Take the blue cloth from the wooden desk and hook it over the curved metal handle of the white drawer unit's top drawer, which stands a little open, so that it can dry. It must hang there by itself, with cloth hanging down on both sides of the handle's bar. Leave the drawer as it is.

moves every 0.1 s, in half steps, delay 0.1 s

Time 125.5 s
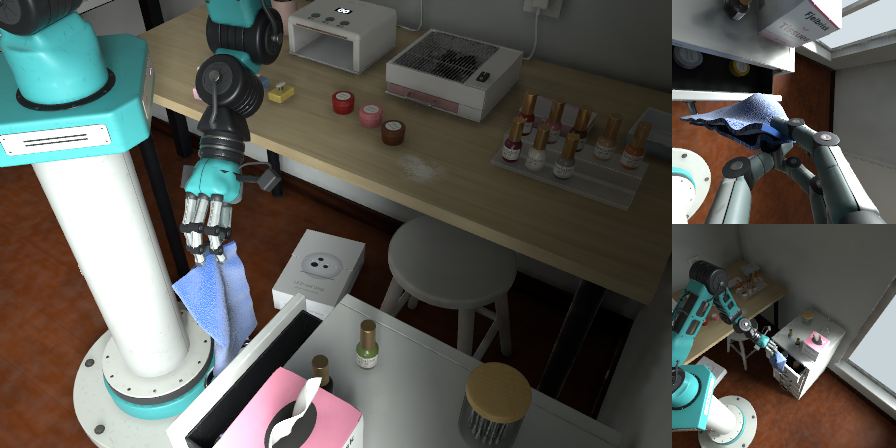C542 R456633384486568428466428439000t500500619i519495620m500514626r481491617

hold
hold
hold
hold
hold
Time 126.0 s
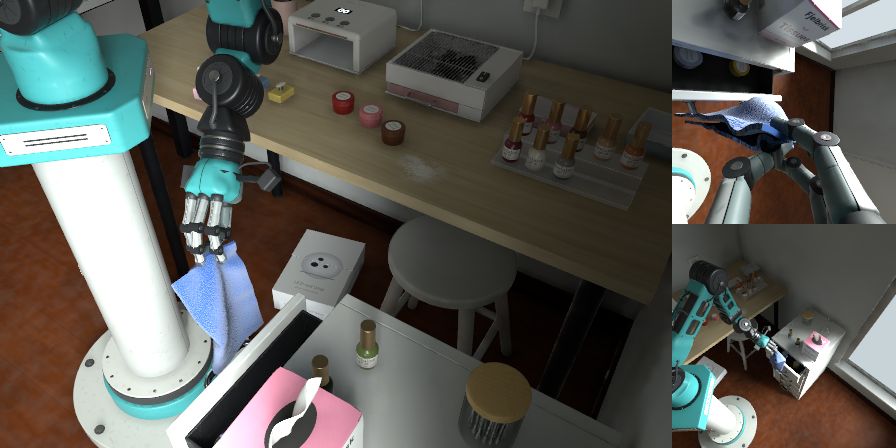C542 R456633384486568428466428439000t500500619i519495620m500514626r481491617

hold
hold
hold
hold
hold
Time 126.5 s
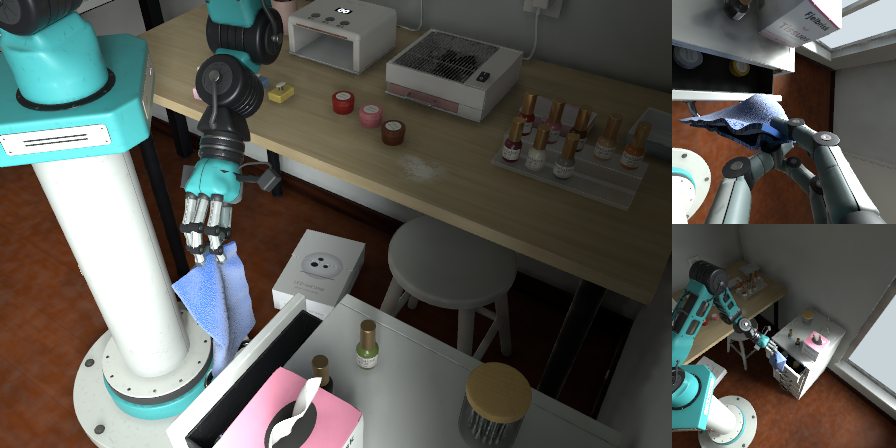C542 R456633384486568428466428439000t500500619i519495620m500514626r481491617

hold
hold
hold
hold
hold
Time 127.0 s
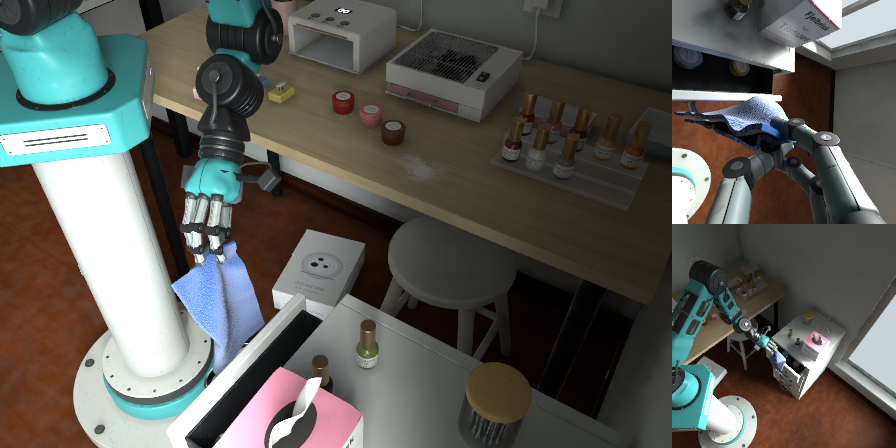C542 R456633384486568428466428439000t500500619i519495620m500514626r481491617

hold
hold
hold
hold
hold
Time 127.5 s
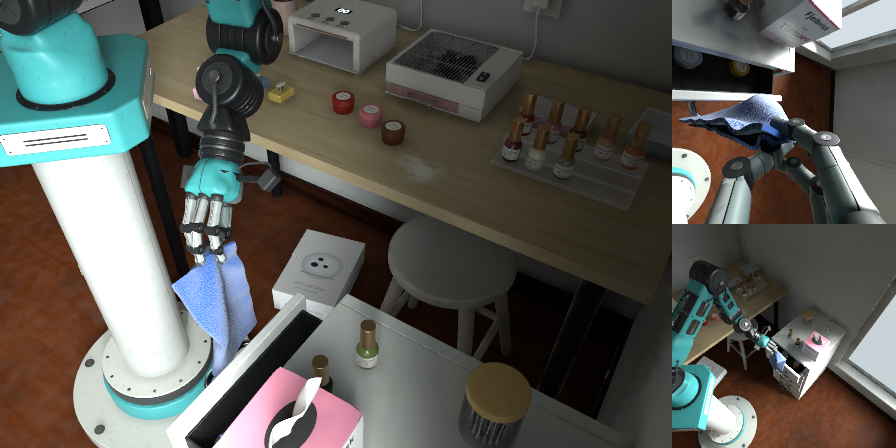C542 R456633384486568428466428439000t500500619i519495620m500514626r481491617

hold
hold
hold
hold
hold
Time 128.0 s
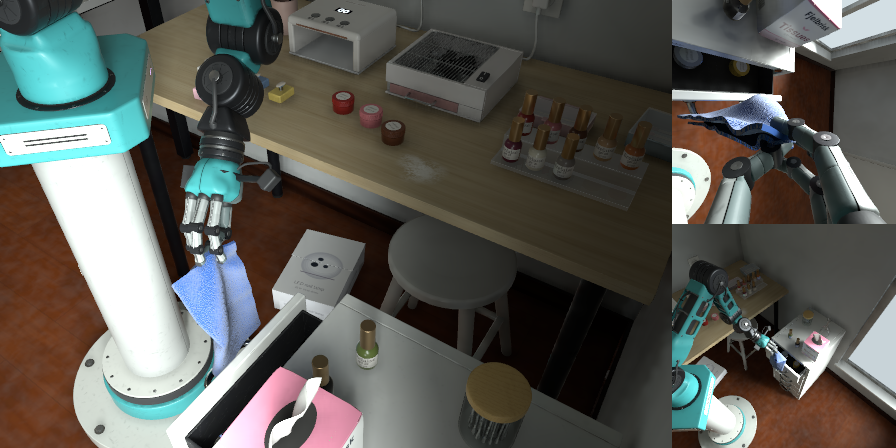C542 R456633384486568428466428439000t500500619i519495620m500514626r481491617

hold
hold
hold
hold
hold
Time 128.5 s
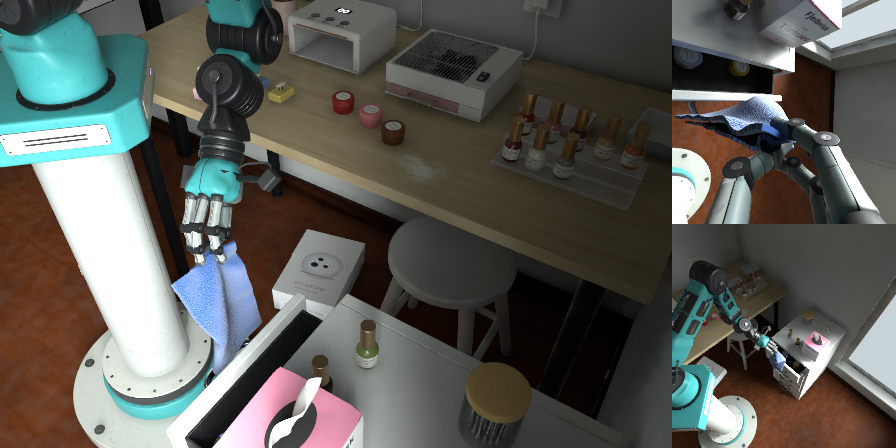C542 R456633384486568428466428439000t500500619i519495620m500514626r481491617

hold
hold
hold
hold
hold
